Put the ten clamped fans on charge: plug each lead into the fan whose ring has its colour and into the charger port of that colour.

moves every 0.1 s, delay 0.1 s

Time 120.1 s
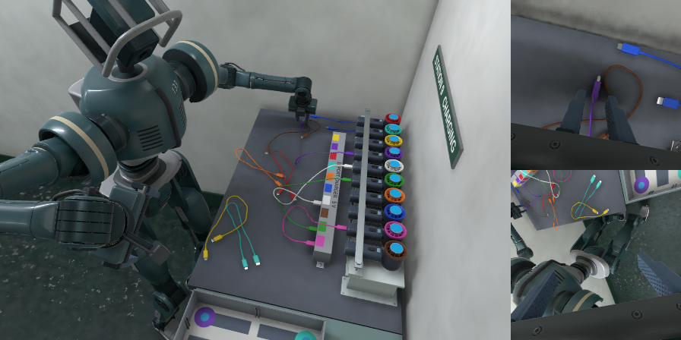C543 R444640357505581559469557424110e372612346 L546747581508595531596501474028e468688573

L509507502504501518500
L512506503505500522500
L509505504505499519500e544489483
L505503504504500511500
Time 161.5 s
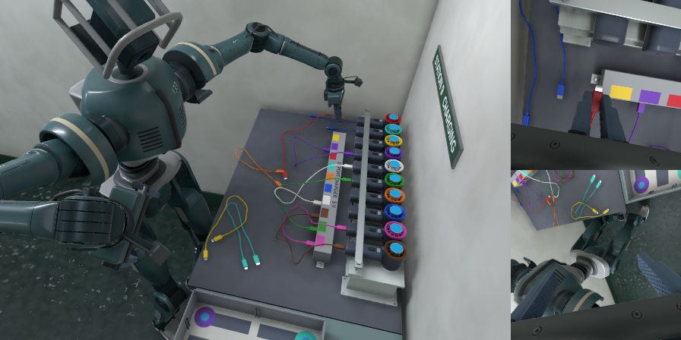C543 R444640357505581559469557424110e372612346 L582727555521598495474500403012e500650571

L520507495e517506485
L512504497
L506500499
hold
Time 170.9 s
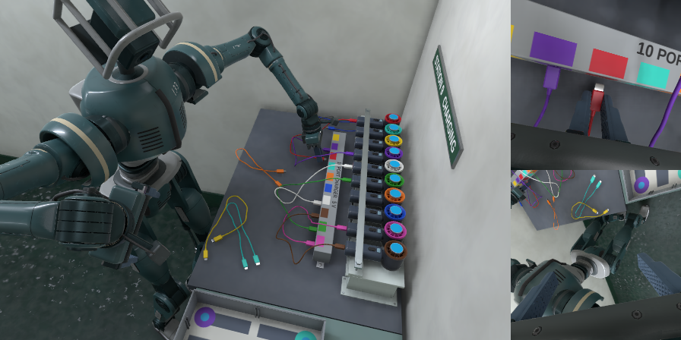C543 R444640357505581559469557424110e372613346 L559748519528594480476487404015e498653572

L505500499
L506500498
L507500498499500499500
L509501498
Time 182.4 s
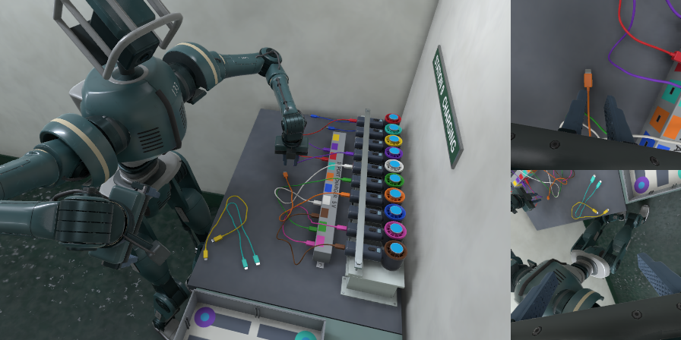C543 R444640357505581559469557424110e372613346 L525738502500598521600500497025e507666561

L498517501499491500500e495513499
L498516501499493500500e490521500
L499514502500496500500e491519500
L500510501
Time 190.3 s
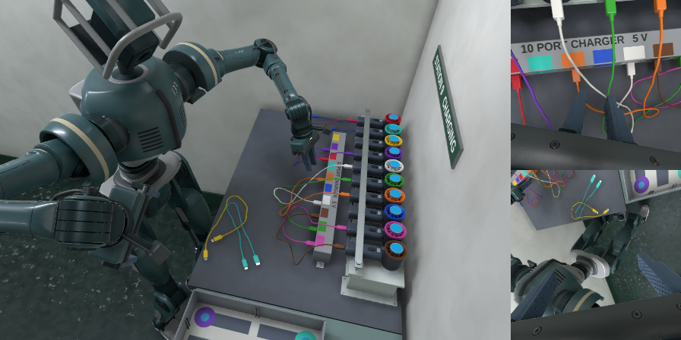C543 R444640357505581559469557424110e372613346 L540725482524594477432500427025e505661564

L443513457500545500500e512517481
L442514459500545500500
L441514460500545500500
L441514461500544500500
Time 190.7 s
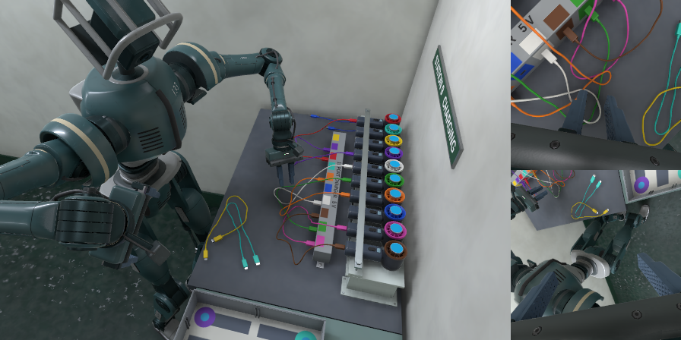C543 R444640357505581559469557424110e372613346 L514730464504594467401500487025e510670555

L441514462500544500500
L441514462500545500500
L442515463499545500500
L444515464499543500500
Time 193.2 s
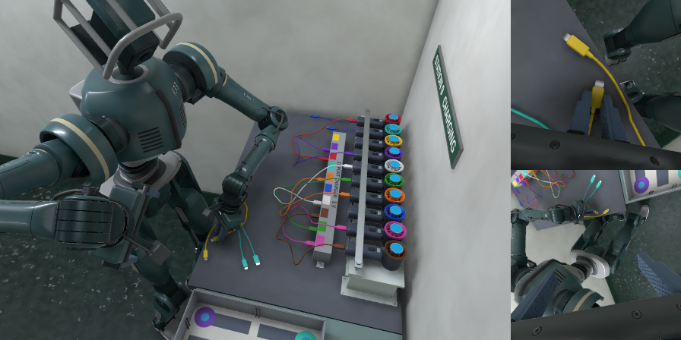C543 R444640357505581559469557424110e372613346 L464754433471595485451499587014e511694510

L512488506499498500500
L522476514499493500500
L532466522500485500500
L539460527500473500500
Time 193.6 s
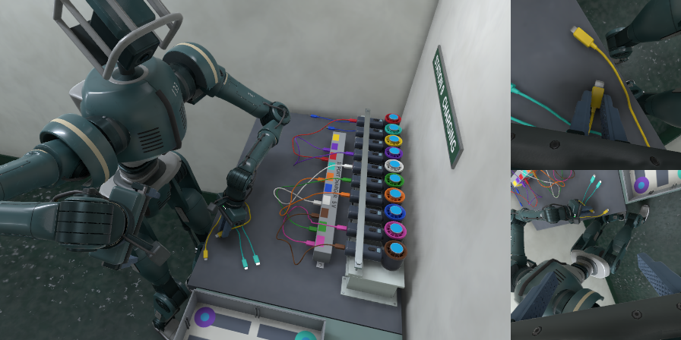C543 R444640357505580559469558424110e372613346 L472747437473594481444501583014e515689520

L542458530500463500500
L544457531500458501500
L545457532500456501500
L544459535500456500500
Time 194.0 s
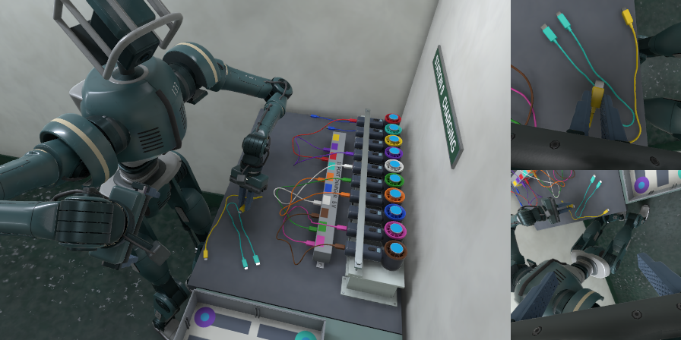C543 R444640357505580559469558424110e372613346 L490728450486594470409500541014e515676542

L543461538500455500500
L542464543500455501500
L540467547500456501500
L537470551500456500500
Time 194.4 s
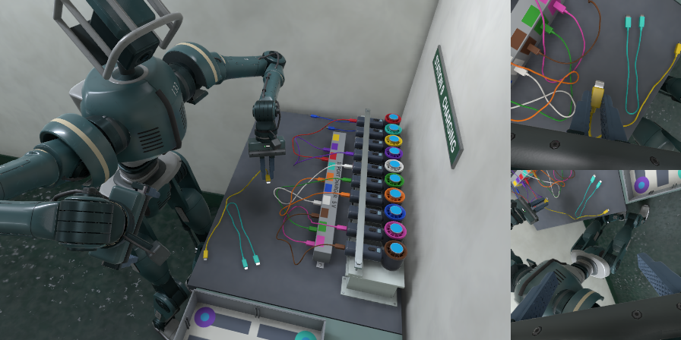C543 R444640357505580559469558424110e372613346 L509712467508594468403500475014e507660562

L536473555501455500500
L533477559500456500500
L530480562500457500500
L527482563500462500500e457468524
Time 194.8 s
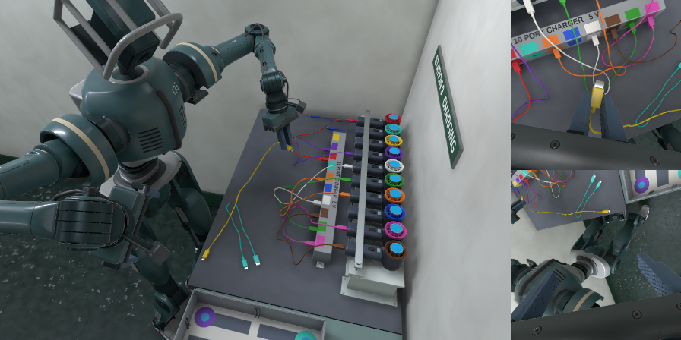C543 R444640357505580559469558424110e372613346 L525700492526594480439500420014e491643577

L526483564500469500500e457471517
L525484564500481500500e456475514
L524484563501492500500e459478510
L524484562e465483506
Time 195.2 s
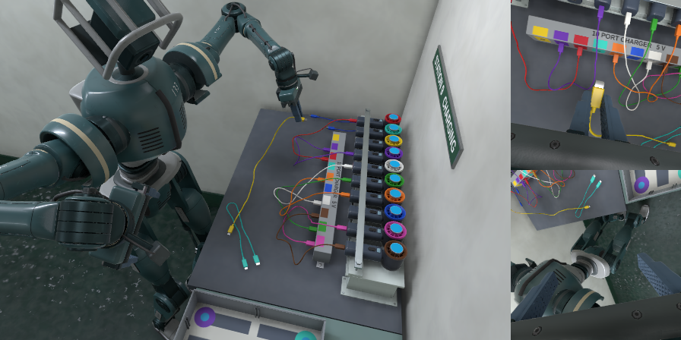C543 R444640357505580559469558424110e372613346 L535694516531595491473500404014e476634583

L524484562e472489504
L525484562500500500500e482494502
L525486562e492499501
L527491561e500504501
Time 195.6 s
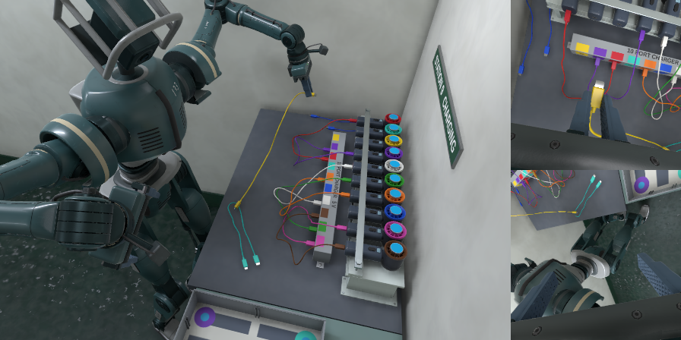C543 R444640357505581559469558424110e372613346 L546687543531595491475499403014e464628585

L528502555
L526525533
L521548507
L514559484
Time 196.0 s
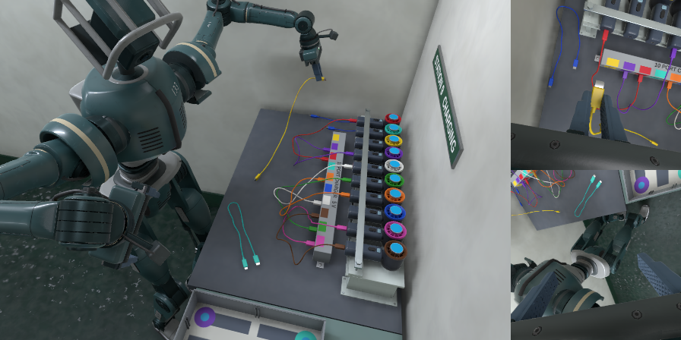C543 R444640357505581559469557424110e372613346 L559692565531595491475499403014e470632585

L507560470
L503561465
L503561468
L504561476
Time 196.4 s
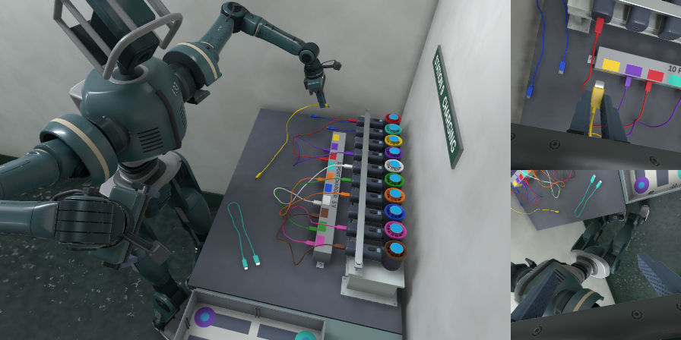C543 R444640357505581559469557424110e372613346 L562718553531595492475500403014e481638582

L504558485
L503550492
L503539497
L503526499
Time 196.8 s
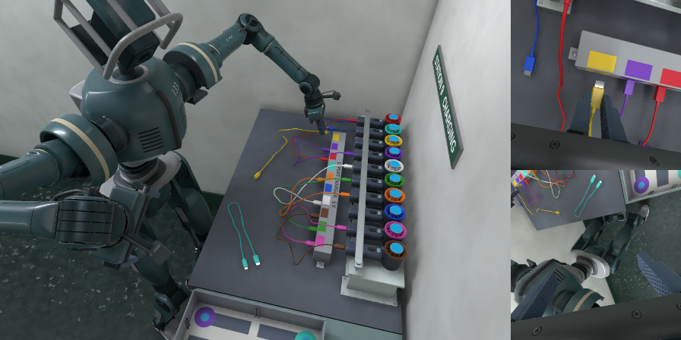C543 R445640357505581559469557424110e372613346 L563742547531595492475500403014e491646577

L502515499
L501506499
L500502500
hold
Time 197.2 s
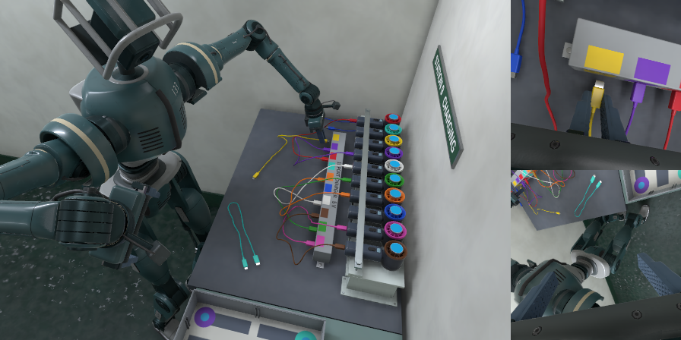C543 R444640357505581559469557424110e372613346 L564748547532595492475500403014e493648576

hold
L503499500
L506499501
L506499500
L505500499
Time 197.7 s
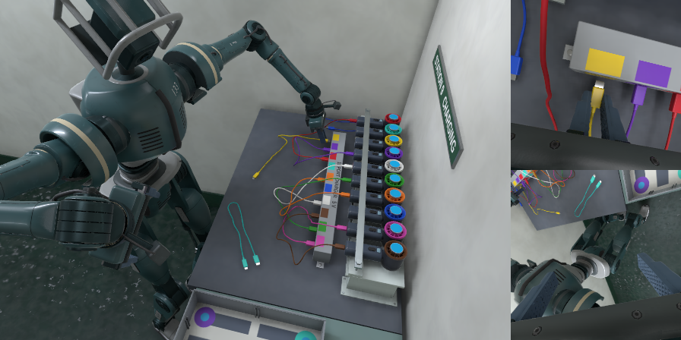C543 R444640357505581559469557424110e372613346 L566748547531595492475500403014e494649575

L505500499
L507500498500500499500
L509500497
L511500497499500498500
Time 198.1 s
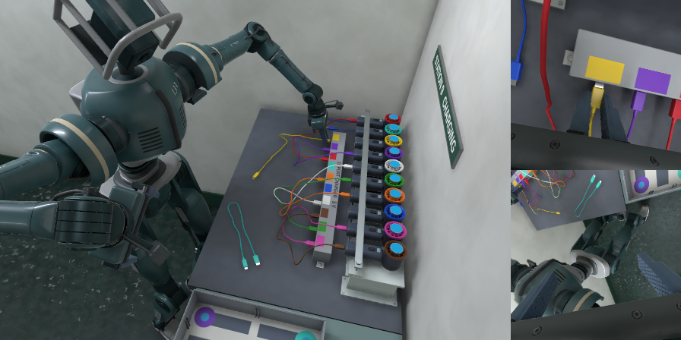C543 R444640357505581559469557424110e372613346 L567747547531595492475500403014e495650575

L512500497
L512500497
hold
hold
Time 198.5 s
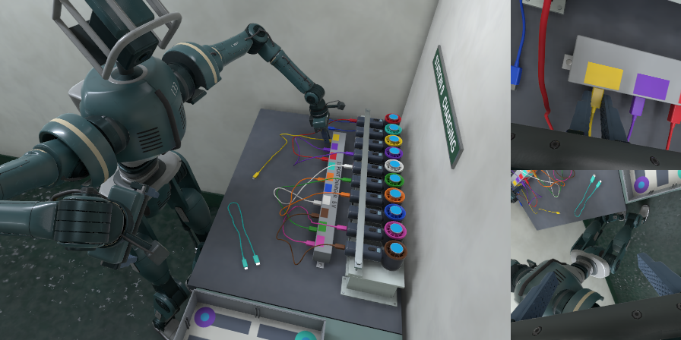C543 R444640357505581559469558424110e372613346 L569747546531595492475500403014e496651574

L505500499500500498500
L501500499500500499500
L500500499
hold
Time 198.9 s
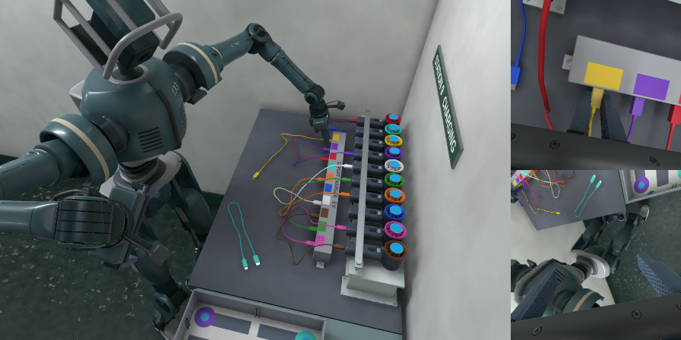C543 R444640357505581559469557424110e372613346 L569747546531595492475500403014e495651574

L501500499
hold
L501500499500500500510
L501500499500500500507
L500500500
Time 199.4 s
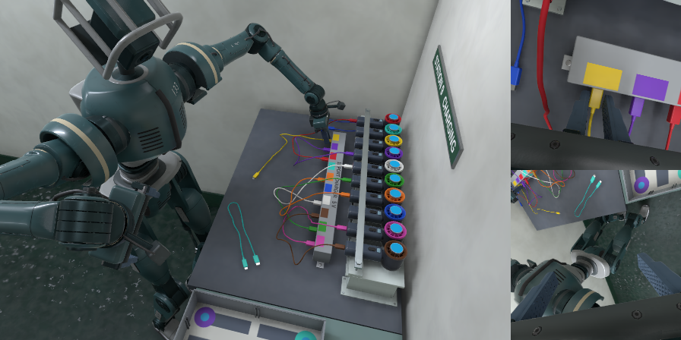C543 R444640357505581559469557424110e372613346 L569747546532595492475500403023e495651574

hold
L499498501
L497492501
L494482501500502500500
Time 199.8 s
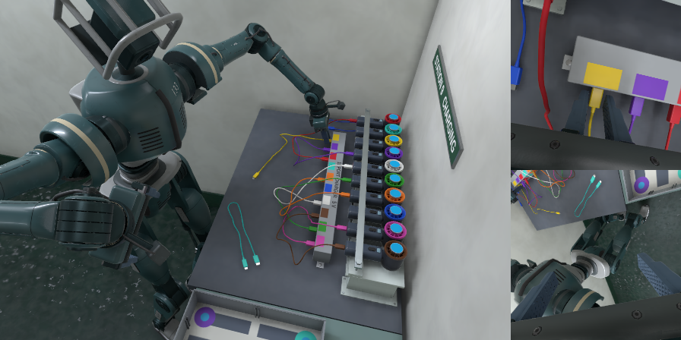C543 R445640357505581559469557424110e372613346 L568746546532595492475500403021e495650575

L489465501500508500500
L482453498500516500503
L472456486500527500500e470479515
L463469473500536500500e474484511
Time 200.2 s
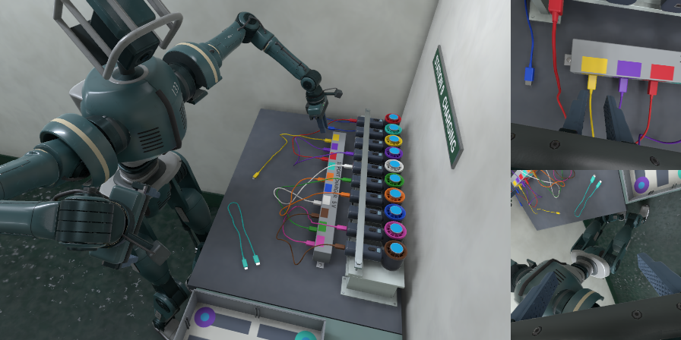C543 R444640357505581559469557424110e372613346 L560729544529594485453500412024e485640581

L455489465500541500500e481488507
L450506462500543500500e489494504
L447515462500543500500
L445517465500543500500
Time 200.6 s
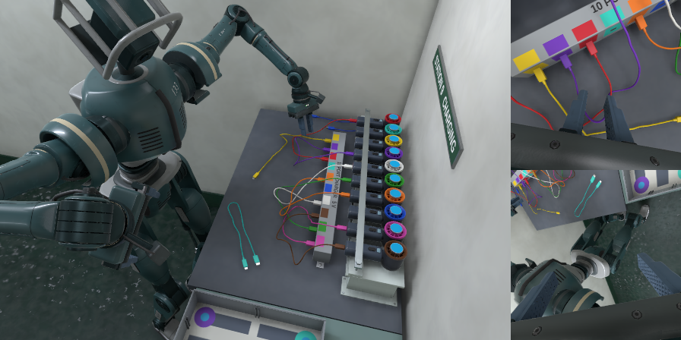C543 R444640357505581559469557424110e372612346 L539728529515594470410501456024e479637583

L443517468500542500500
L443517469499542501500
L444518469499543501500
L446519470500541500500
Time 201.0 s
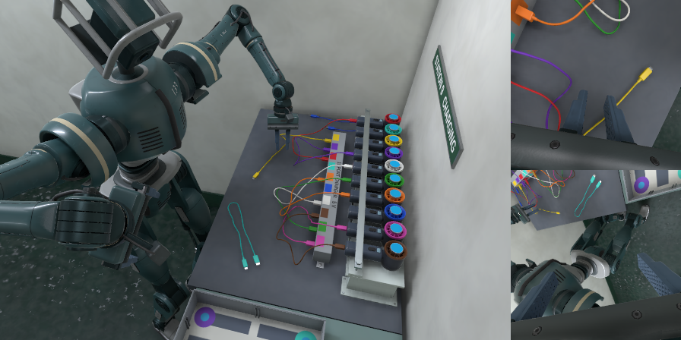C543 R444640357505581559469557424110e372612346 L514736515493594466402500519024e482638582

L452520474500533500500
L462521479500523500500
L477519487500513500500
L490514494
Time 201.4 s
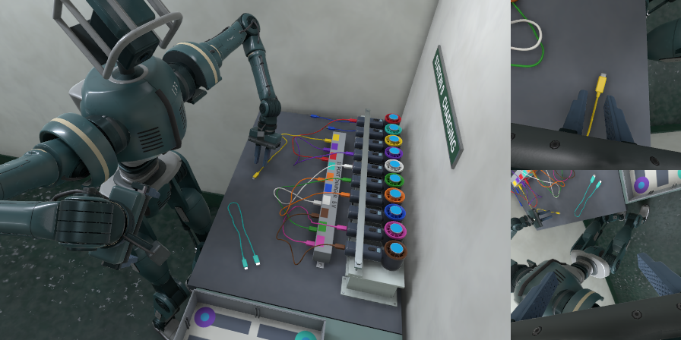C543 R444640357505581559469557424110e372612346 L498744507482594471416500554024e490645578

L497508499
hold
hold
hold
L499506498
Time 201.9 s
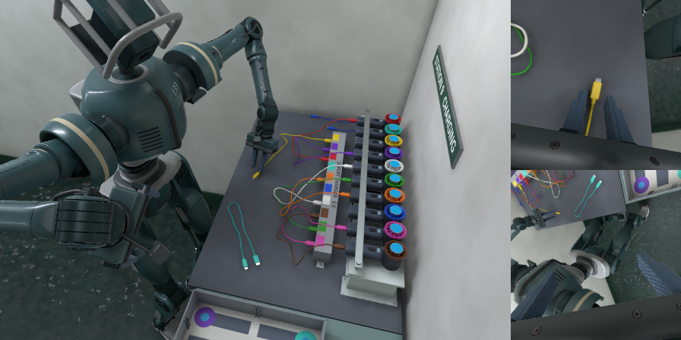C543 R444640357505581559469557424110e372612346 L497747506482594471416500554024e491646577

L497513495
L497516495500501501500
L498515497
L498511498
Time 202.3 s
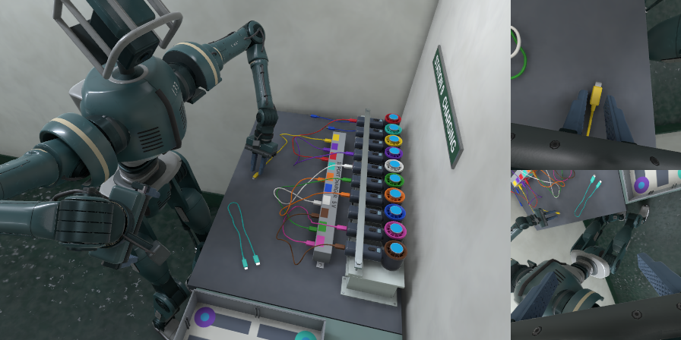C543 R444640357505581559469557424110e372612346 L496752505481594471416500555024e494651575

L499507500500500500476
hold
hold
hold
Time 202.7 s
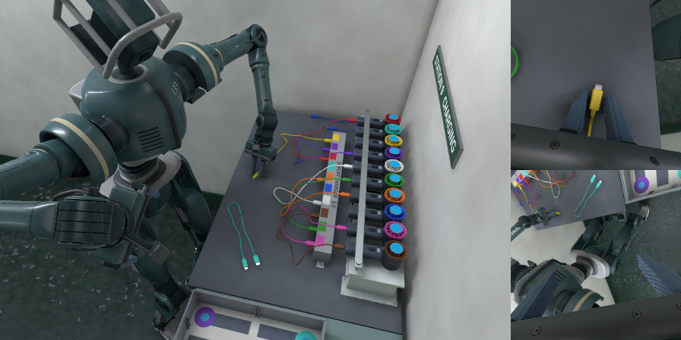C543 R444640357505581559469557424110e372612346 L495754504480594471416499555024e495652575

hold
hold
hold
hold
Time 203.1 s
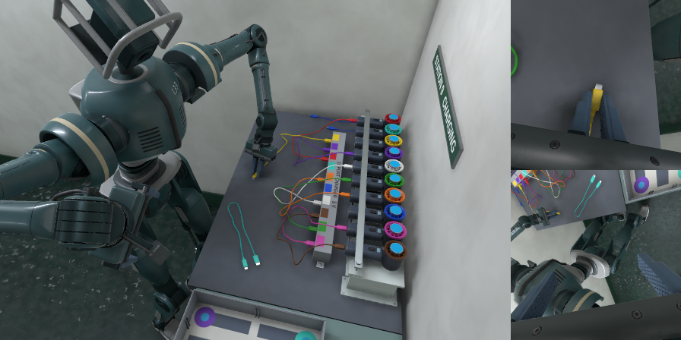C543 R444640357505581559469557424110e372612346 L495754505480594471416499555012e495651575

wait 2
L503496503
L507489507500499499500
L512477511500494499500
L519468514500487500500
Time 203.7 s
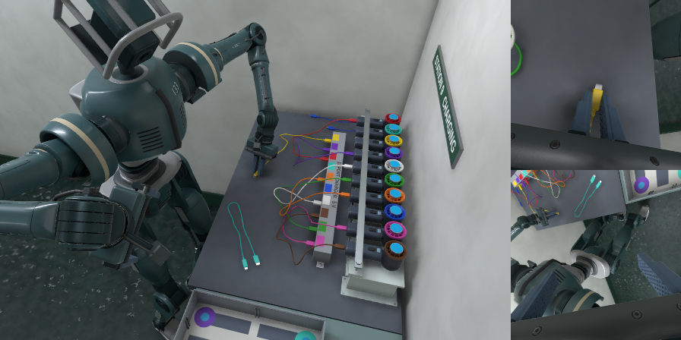C543 R445640357505581559469557424110e372613346 L497751506482594471415500553012e491647577

L533468513499476500500
L546473510499466500500
L554476509500460500500e488496505
L555478509500458500500e493498503
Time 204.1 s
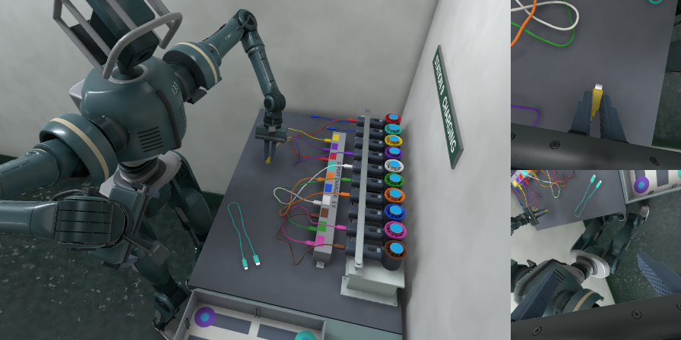C543 R444640357505581559469557424110e372612346 L510739511492594466403500523012e485640580

L555480509499457500500e498501501
L555481510499457500500
L556482511500457500500
L556483512500457500500
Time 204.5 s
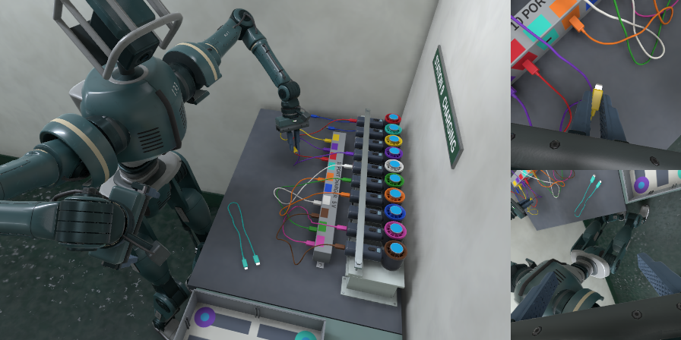C543 R444640357505581559469557424110e372613346 L538729515516594469412500453012e485641580

L555486513500456500500
L555490514499458500500
L553497512499465500500
L549503509500473500500
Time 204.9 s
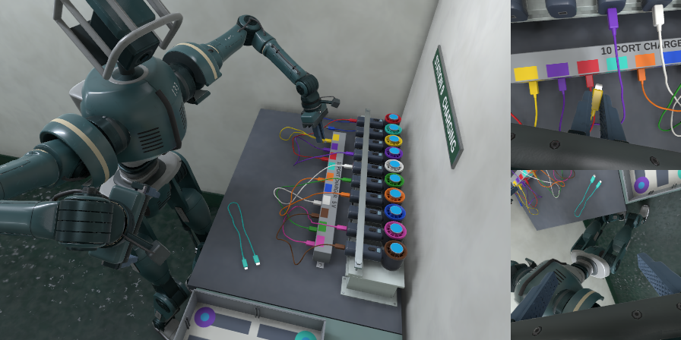C543 R444640357505581559469557424110e372613346 L562724521531594484456499410012e494647576

L541508503501484499500
L531510498
L520507496500499500500
L512503497
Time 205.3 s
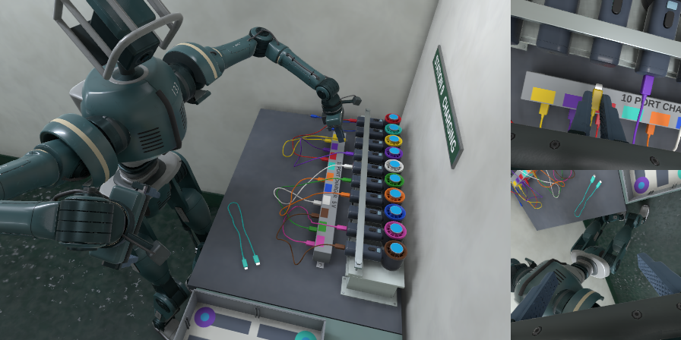C543 R445640357505581559469557424110e372613346 L577727521534594492475500403012e501653570

L505501498
L501500499
hold
L500500500
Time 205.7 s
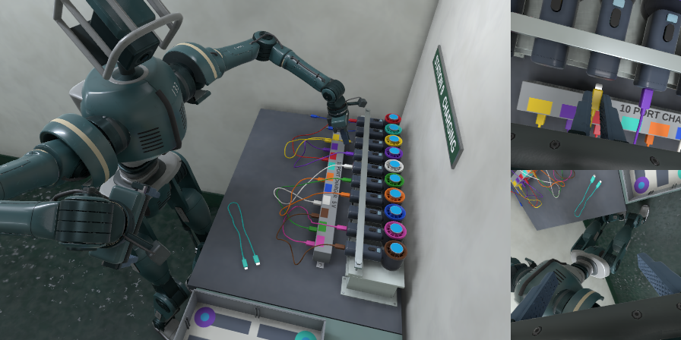C543 R444640357505581559469557424110e372613346 L580727520533594491475500403012e503654567

hold
hold
hold
hold
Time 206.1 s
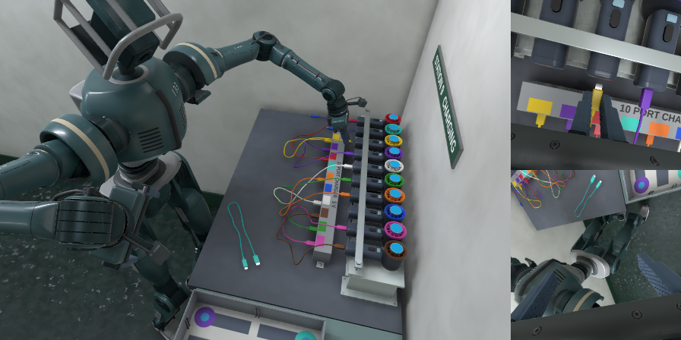C543 R444640357505581559469557424110e372613346 L580727520533594491475500403012e503654567

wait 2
L503500500
L505500500
L506500499
L505500499
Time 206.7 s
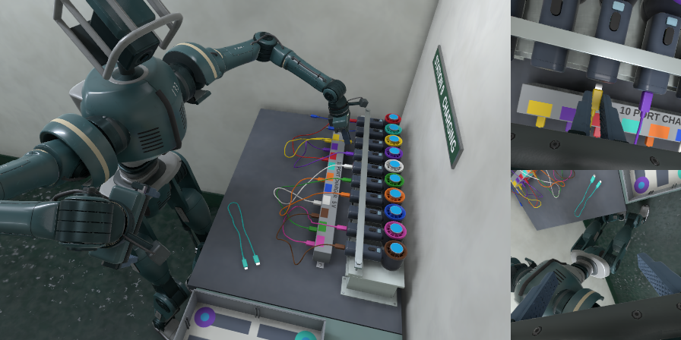C543 R444640357505581559469557424110e372613346 L582727520533594491475500403012e504655566

L504500499500500499500
L505500498
L508500498
L510500498
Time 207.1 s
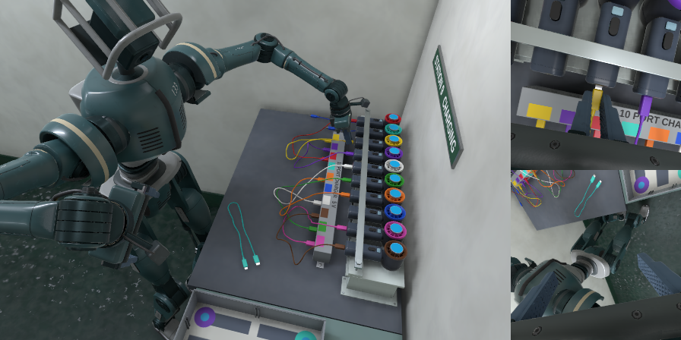C543 R444640357505581559469557424110e372613346 L583727520533594492475500403012e505655566

L510500498499500498500
L508500498
hold
hold
